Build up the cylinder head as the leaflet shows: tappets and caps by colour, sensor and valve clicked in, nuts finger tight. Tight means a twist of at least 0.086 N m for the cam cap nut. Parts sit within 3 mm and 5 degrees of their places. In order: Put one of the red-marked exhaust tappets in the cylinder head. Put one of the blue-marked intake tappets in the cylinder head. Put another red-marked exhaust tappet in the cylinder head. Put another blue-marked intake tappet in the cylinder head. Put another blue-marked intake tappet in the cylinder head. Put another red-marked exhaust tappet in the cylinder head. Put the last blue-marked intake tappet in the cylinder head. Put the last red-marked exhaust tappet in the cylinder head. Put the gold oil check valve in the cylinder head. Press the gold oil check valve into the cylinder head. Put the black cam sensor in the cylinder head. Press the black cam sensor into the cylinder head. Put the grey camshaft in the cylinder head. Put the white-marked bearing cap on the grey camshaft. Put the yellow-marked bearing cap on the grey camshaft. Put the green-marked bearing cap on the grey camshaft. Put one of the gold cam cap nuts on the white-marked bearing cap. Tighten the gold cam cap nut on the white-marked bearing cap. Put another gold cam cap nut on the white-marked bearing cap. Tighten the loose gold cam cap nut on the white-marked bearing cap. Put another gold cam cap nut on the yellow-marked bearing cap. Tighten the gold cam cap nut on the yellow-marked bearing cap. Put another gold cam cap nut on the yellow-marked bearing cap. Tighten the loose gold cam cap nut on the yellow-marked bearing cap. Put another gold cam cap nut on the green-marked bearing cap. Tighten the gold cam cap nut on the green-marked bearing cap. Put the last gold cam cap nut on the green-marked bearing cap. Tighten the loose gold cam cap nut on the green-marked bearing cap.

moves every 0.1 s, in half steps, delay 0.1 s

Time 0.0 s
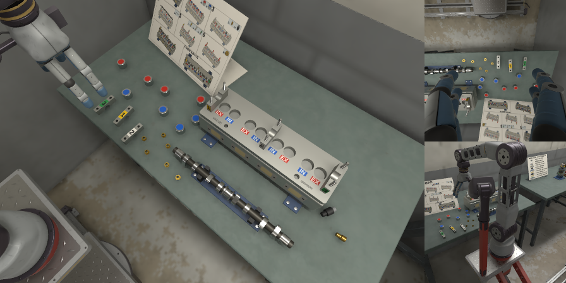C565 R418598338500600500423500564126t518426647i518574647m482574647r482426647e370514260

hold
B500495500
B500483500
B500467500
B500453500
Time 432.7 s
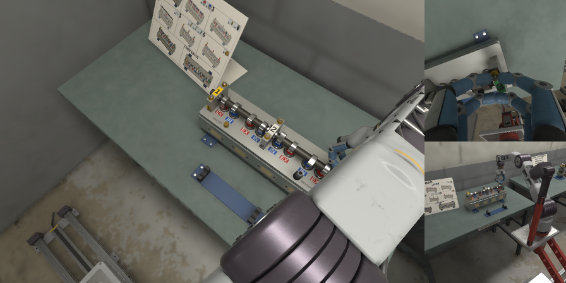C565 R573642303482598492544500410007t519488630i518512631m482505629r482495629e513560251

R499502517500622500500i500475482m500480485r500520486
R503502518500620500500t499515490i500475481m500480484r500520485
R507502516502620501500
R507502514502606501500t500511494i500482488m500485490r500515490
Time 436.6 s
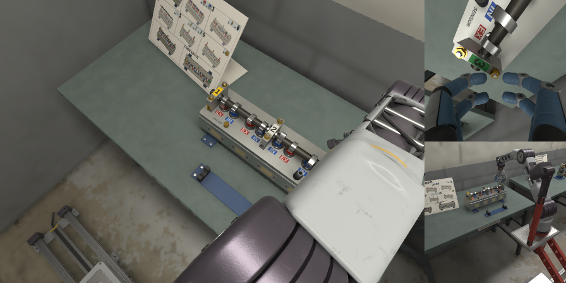C565 R582641305519598501493500600023t519480631i518519631m482519631r482481630e504548247

R493502512501394498500t500505500i500495500m500495500
R490504512501394498500t500504500i500495500m500495500r500505500
R490506510500394500500t500503500i500495500m500495500r500505500
R489506507500406500500t500503500i500495500m500495500r500505500
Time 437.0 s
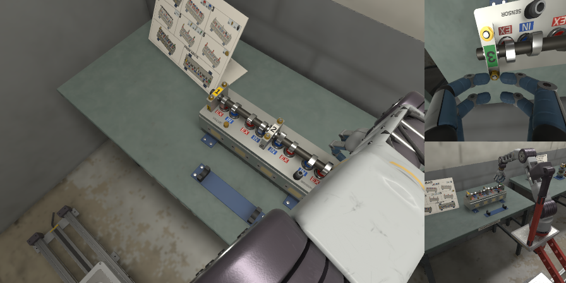C565 R581642309513598515425500566014t518485631i518515631m482515631r482485630e504547244

R492502504500442500500t500503500i500498500m500495500r500505500
Rt500499500i500501500m500495500r500505500
Ri500500499m500495500r500505500
R500502500m500495500r500505500
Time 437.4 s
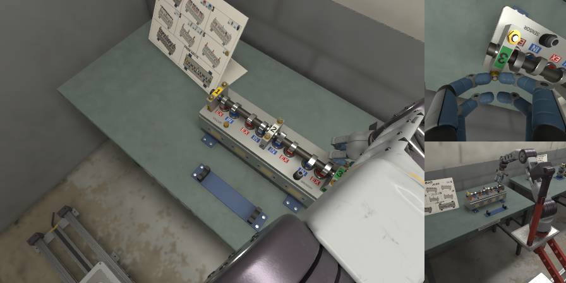C565 R579642310506598519404500527010t518487631i518513631m482509631r482491630e506548244

Rt500505497i500492496m500493496r500506496
R501500498500510500500t500515491i500480487m500482485r500518486
R505500497500546500500t500519487i500473480m500475477r500525478
R511500493500582500500m500477480r500523481
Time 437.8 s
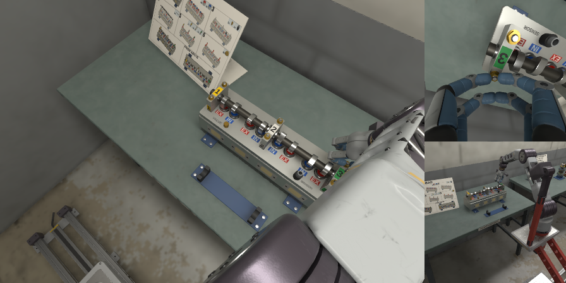C565 R579643310506598519404500529007t518488629i518512630m482505629r482494629e506548244

R512500492500600500500t500519488i500472479m500475480r500525481
R510502488500604500500t500519487i500471478m500475479r500525480
R509502486500606500500t501519486i500470476m500474478r500526479
R506502487500608500500
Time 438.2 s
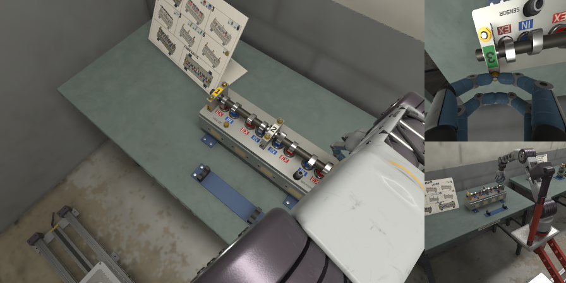C565 R581642308516598511443500582007t518489630i518512630m482505629r482495629e504547245

R503502484500610500500t500520484i500469474m500473476r500526477
R498502483500612500500
R496502483500616500500t499521484i500468473m500472475r500527476
R493502484500618500500
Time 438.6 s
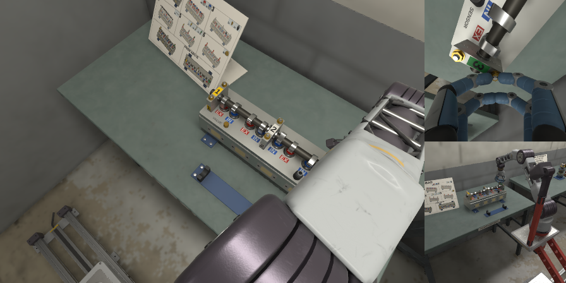C565 R582642304519598496519500598007t518489630i518512631m482505629r482495629e504549248

R490502487500620500500t501522483i500467471m500471473r500528474
R486502489500620500500
R485502493500620500500
R483504496499620502500
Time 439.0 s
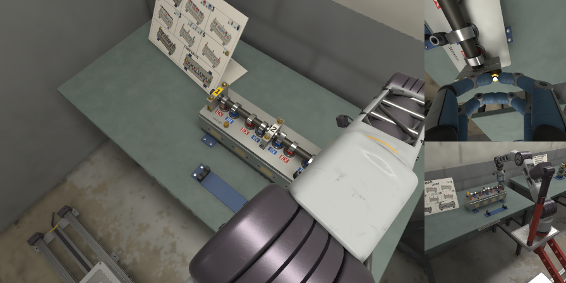C565 R580642301510598483587500549007t518489630i518512631m482505629r482495629e507554251

R483504499499622502500
R483504502500622500500
R485504506500620500500
R487504510500620500500
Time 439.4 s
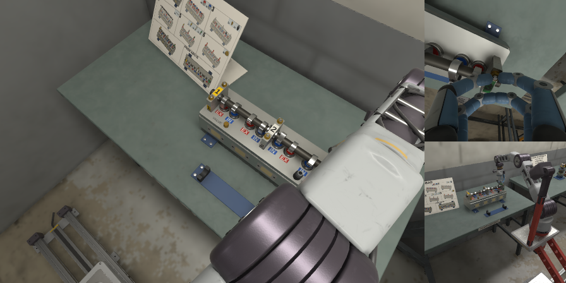C565 R576642301493598482594500465007t518489630i518512631m482505629r482495629e511559252

R487504513500620503500
R491502514502620501500
R494502516502622501500
R499504517500622500500
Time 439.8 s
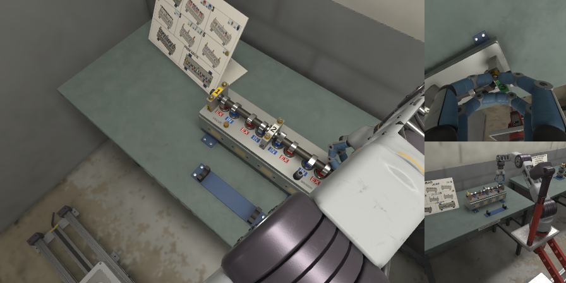C565 R573642304482598494533500406007t518489631i518512631m482505629r482495629e513560250

R502504517499620502500i500467469
R506502515502620501500
R507502514502608501500t501515490i500475482m500479484r500521485
R505502507502564501500t500504498i500493497m500494497r500506497
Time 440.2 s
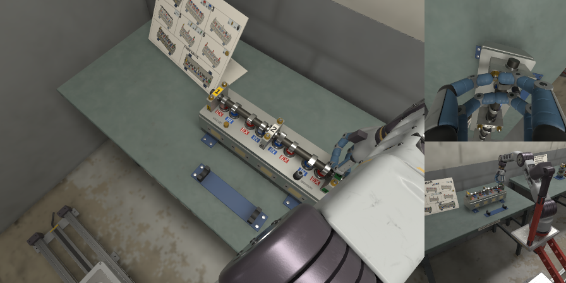C565 R573642308483598510449500414007t518489631i518512631m482505629r482495629e512555247

Rt500499500i500500501m500499500r500501500
Ri500501500m500501500r500499500
R499504502t500499500
Rt500499500i500502500m500500499r500500499
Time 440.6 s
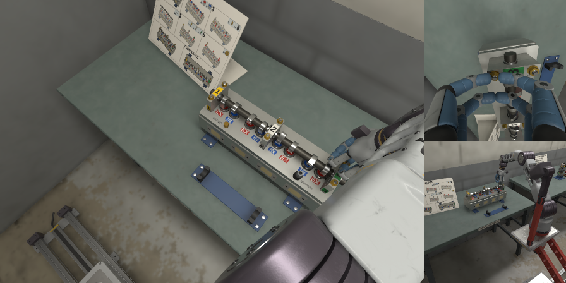C565 R574642309486598515427500432009t518487631i518513631m482507630r482493630e511554245

Rt500496500i500504500m500503499r500497499
Rt500492500i500508499m500509500r500490500
R500500500t500491500i500507499m500511501r500489501
Rt501496500i500503500m500509501
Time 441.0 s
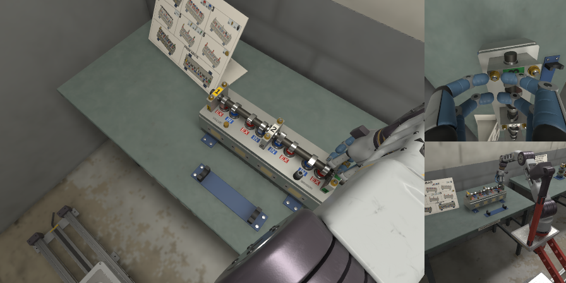C565 R574643309486598515427500431021t518481631i518518631m482512630r482488629e511554245

Rt501501500r500495501
Ri500499500
Rm500501500
hold
hold
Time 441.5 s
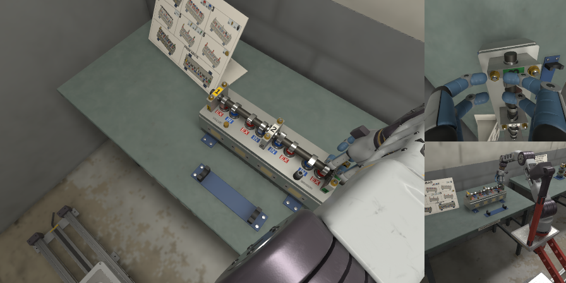C565 R574643309486598515427500431023t519480631i518520631m482519630r482481630e511554245

R495498493500452500500
R492496488500404500500
R494496485500382500500
R496494483500380500500
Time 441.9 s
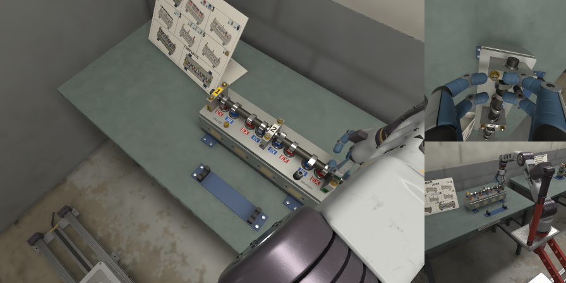C565 R573642307481598508464500407023t519481631i518520631m482519630r482481630e512556247

R500494482498380499500
R504494483498380499500
R507498485500380500500
R509502486500380500500
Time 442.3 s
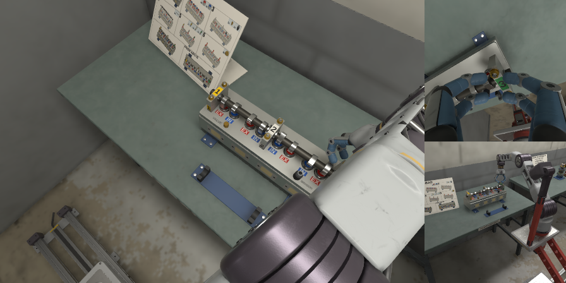C565 R573641303483598491548500413023t519481631i518520631m482519630r482481630e513559250

R513500487500380500500
R515498492500380500500
R518500497500378500500
R518498500498378499500
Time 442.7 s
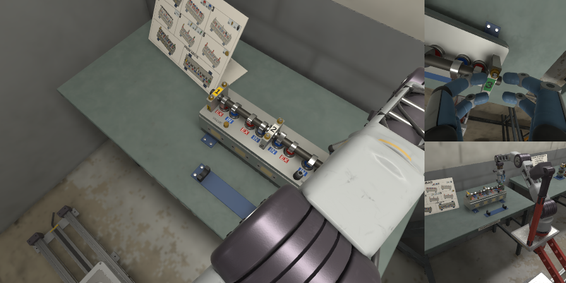C565 R576641300496598481598501481023t519481631i518520631m482519630r482481630e511559252

R519500503498380499500
R515500507500380500500
R512500510500380500500
R513498513501380498500
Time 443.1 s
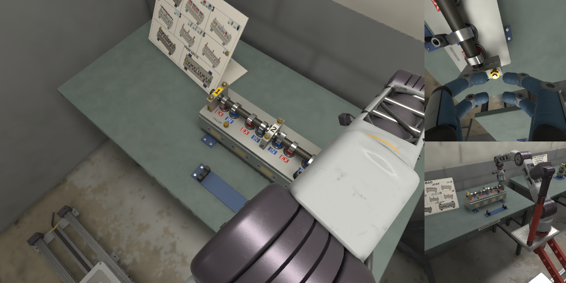C565 R581641301512598485577501564023t519481631i518520631m482519630r482481630e507554251

R508500515500382500500
R504500517500384500500
R502502517500388500500
R500502516500390500500t500501500i500499500
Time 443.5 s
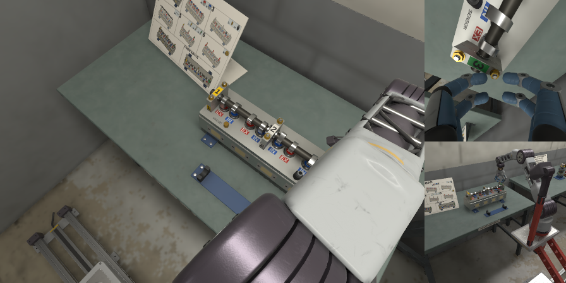C565 R582641305520598499502500600023t519481631i518520631m482519630r482481630e504549247

R496506515500392500500t500504500i500496500m500496500r500504500
R491504514501394498500t500505500i500495500m500495500r500505500
R490504512500394500500i500495500m500495500r500505500
R490504510500394500500t500503500i500495500m500495500r500505500
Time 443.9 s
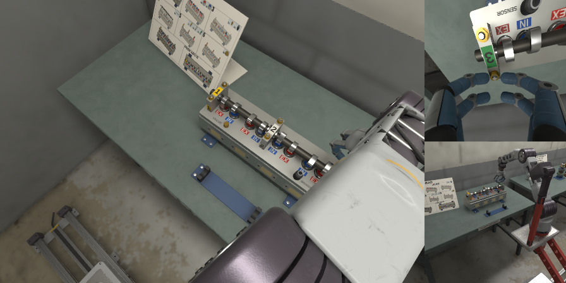C565 R581642308515598513431500572015t519485631i518516631m482516630r482484630e504547245

R489506507500404500500t500503500i500495500m500495500r500505500
R492502504500442500500t500503500i500495500m500495500r500505500
Rt500498500i500500499m500495500r500505500
R500502500502496501500i500500499m500495500r500505500
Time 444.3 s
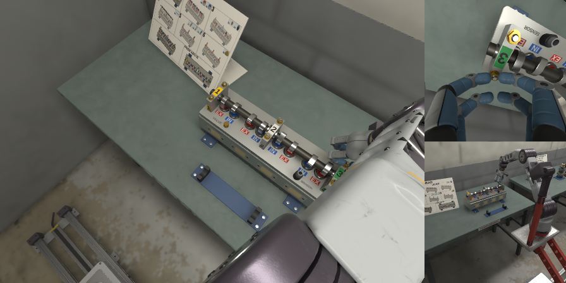C565 R579643310505598519403500526010t519487631i518513631m482510631r482490631e506548244

Rm500495500r500505500
R500500500500500500500t500506497i500491496m500493496r500507496
R500500500t500508496i500490495m500493494r500507494
Rt500507497i500491496m500493495r500506495
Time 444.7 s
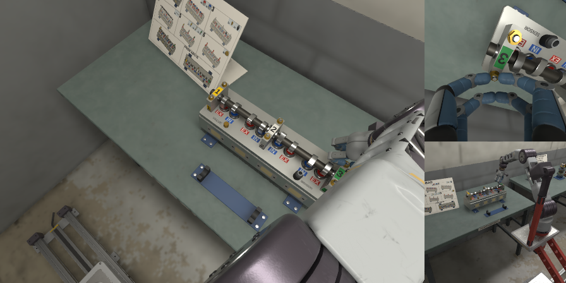C565 R579643310505598519403500525008t519487630i518511630m482506630r482494630e506548244

Ri500491496r500506496
Ri500490495m500493496r500507496
R501502498500510500500t500506497i500489495m500492496r500508496
R507502495500546500500t500507497i500488494m500491495r500509495
R511502493500584500500
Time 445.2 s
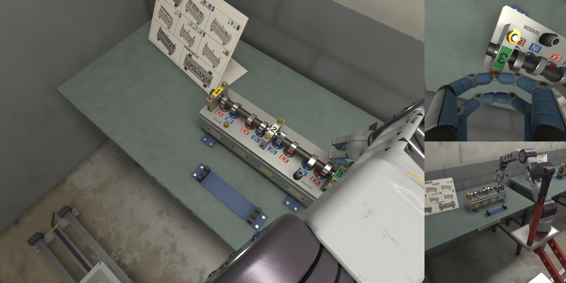C565 R579643310506598519405500532007t519488630i518512630m482506629r482494629e506548244

R510502490500602500500t500508496i500487493m500490494r500510494
R510502488500604500500i500486492m500489493r500511493
R509502486500606500500t500509495i500485491m500488493r500512493
R506502484500608500500
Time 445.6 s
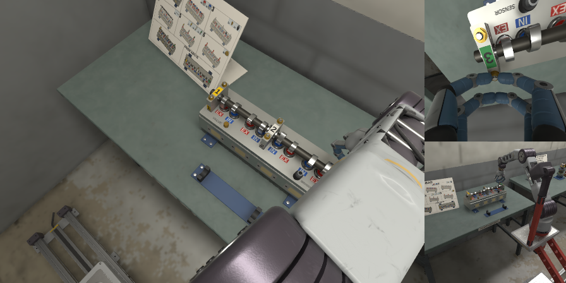C565 R582643307517598510450500587007t519488630i518512631m482506629r482494629e504547245

R501502483500610500500t499509494i500483489m500487491r500513491
R498502483500612500500
R496502483500616500500t500510493i500482488m500485490r500515490
R493502484500618500500
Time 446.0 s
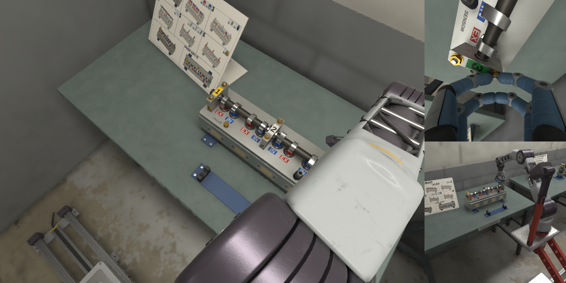C565 R582643304519598495528500596007t518488630i518512631m482506630r482494630e504549248

R489502485500620500500t500511493i500480487m500484489r500516489
R486502489500620500500
R484502492499620502500t500512493i500479486m500483488r500517488
R483502496499620502500t500513492i500478485m500482487r500518487
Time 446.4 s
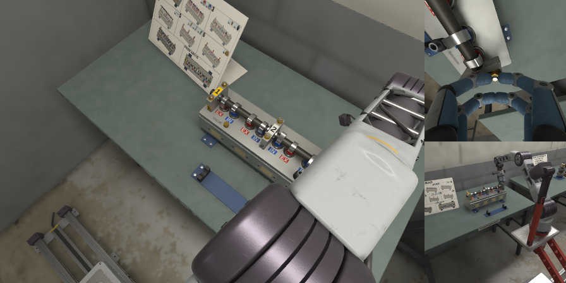C565 R579643300508598482592500540007t518489630i518512631m482506630r482494629e507554251

R482502500500622500500
R482502503500622500500t500514491i500477484m500481486r500519486
R484502507500620500500i500476483m500480485r500520485
R487502510500620500500
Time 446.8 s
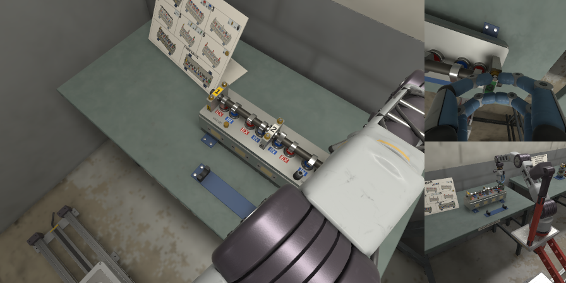C565 R575643301491598483589500455007t518489630i518512631m482506630r482494629e511559252

R489502514502620501500t500515490i500475482m500479484r500521484
R492502516502620501500t500515489i500474481m500479484r500521484
R494502516499620502500
R499502517499620502500t501516488i500473479m500478482r500522482
